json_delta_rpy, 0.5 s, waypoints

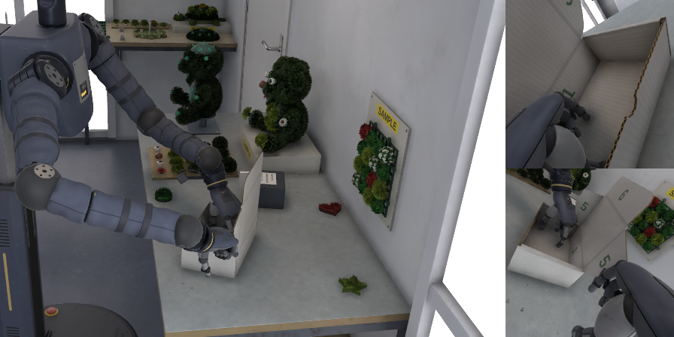R 511 -367 109, 12 19 -98, 53 82 22, 35, tips 15 12 124, 15 81 125, 7 44 73, -10 41 64, -21 39 59. L 518 -100 17, 0 0 -100, -64 77 0, 44, tips 17 -7 125, 15 -87 126, 6 -44 74, -10 -40 66, -21 -40 59. Base. Camera 544 -1702 1038, 2 89 -45, 100 1 7

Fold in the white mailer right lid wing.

{"right": {"position": {"x": 43.6, "y": 24.9, "z": 0.6}, "rotation": {"roll": 4.8, "pitch": -2.3, "yaw": -8.1}, "grip": 0.39, "thumb": {"thumb_x": 0.0, "thumb_y": -1.6, "thumb_z": -0.1}, "index": {"index_x": 0.0, "index_y": 1.3, "index_z": 0.0}, "middle": {"middle_x": 0.0, "middle_y": 0.2, "middle_z": 0.9}, "ring": {"ring_x": 0.0, "ring_y": -1.3, "ring_z": 2.5}, "little": {"little_x": 0.3, "little_y": 0.2, "little_z": 0.4}}, "left": {"position": {"x": -0.6, "y": 4.9, "z": -17.6}, "rotation": {"roll": 0.7, "pitch": 0.6, "yaw": 0.1}, "grip": 0.50, "thumb": {"thumb_x": -0.7, "thumb_y": 2.5, "thumb_z": -0.2}, "index": {"index_x": 1.1, "index_y": -3.7, "index_z": 0.0}, "middle": {"middle_x": 0.0, "middle_y": 0.0, "middle_z": -0.3}, "ring": {"ring_x": 0.0, "ring_y": 0.0, "ring_z": -0.4}, "little": {"little_x": 0.3, "little_y": 0.0, "little_z": -0.4}}, "base": {"forward": -0.1, "left": 0.0, "turn_left": 0.0}}
